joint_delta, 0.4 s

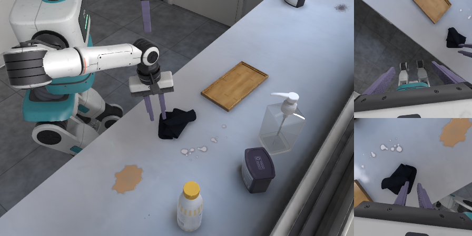R joints -13 125 12 121 -65 68 125, 379 -354 55, 8 -2 -100, -100 0 -8, 29. L joints 134 1 -96 74 134 -98 74, 369 -51 241, 0 0 -100, 0 -100 0, 128. Torso joints 266. Camera 365 -1037 816, 8 66 -75, 99 -12 0

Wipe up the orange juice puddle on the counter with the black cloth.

R499515490506505480589497 L500500500501500500500500
